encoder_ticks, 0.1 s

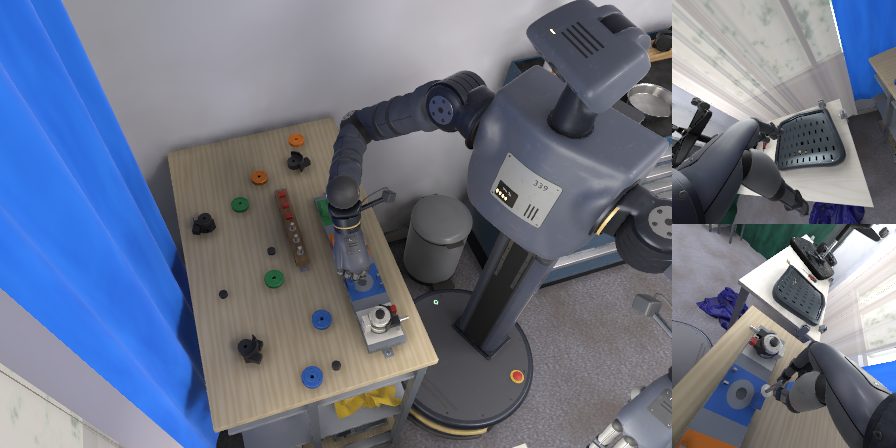R joints 8 48 -18 131 62 -82 -19, 369 -196 128, -4 -11 -99, 44 89 -12, 0, tips 15 37 124, 16 54 126, 6 45 65, -10 42 58, -22 41 53. L joints 79 96 -47 133 90 -83 39, 379 360 400, 0 0 -100, -100 0 0, 96, tips 15 12 123, 21 -106 124, 4 -106 125, -13 -107 122, -28 -104 102. Torso joints 845. Base. Camera 809 235 1199, -38 -43 -82, -75 66 0
2140,2590,1840,3536,2753,1111,1829,0,15,37,124,16,54,126,6,45,65,-10,42,58,-22,41,53,2946,3140,1513,3567,3070,1099,2496,96,15,12,123,21,-106,124,4,-106,125,-13,-107,122,-28,-104,102,845,0,0,2048

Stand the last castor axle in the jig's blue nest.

2052,2614,1846,3552,2735,1167,1792,0,16,45,122,18,46,123,6,45,65,-10,42,58,-22,41,53,2946,3140,1513,3567,3071,1099,2496,96,15,12,123,21,-106,124,4,-106,125,-13,-107,122,-28,-104,102,845,0,0,2048
